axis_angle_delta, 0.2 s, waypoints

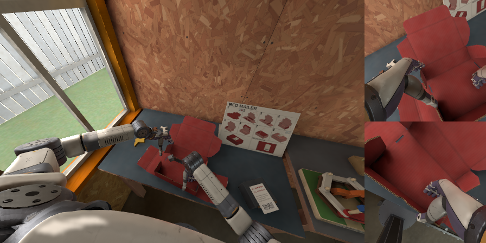R 341 66 38, -57 4 -82, 82 -3 -58, 64, tips 15 8 124, 21 86 125, 4 87 125, -12 87 121, -28 89 109. L 482 225 112, -26 -33 -91, -96 21 20, 96, tips 15 12 123, 21 -105 125, 4 -106 125, -13 -107 122, -28 -102 104. Camera 126 22 748, 67 20 -72, 28 -96 0

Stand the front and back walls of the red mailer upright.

right position: -0.1 -0.1 -0.5; rotation: -0.72 0.67 -0.18 0.8; gripper: 6.1; thumb: 0.1 0.5 0.0; index: 0.0 0.6 0.0; middle: 0.0 -0.1 0.0; ring: 0.0 0.0 0.0; little: 0.0 0.1 0.0
left position: -1.9 0.2 -1.2; rotation: -0.41 0.91 -0.09 0.1; thumb: 0.0 0.0 0.0; index: 0.0 0.0 0.0; middle: 0.0 0.0 0.0; ring: 0.0 0.1 0.0; little: -0.1 -0.3 -0.2
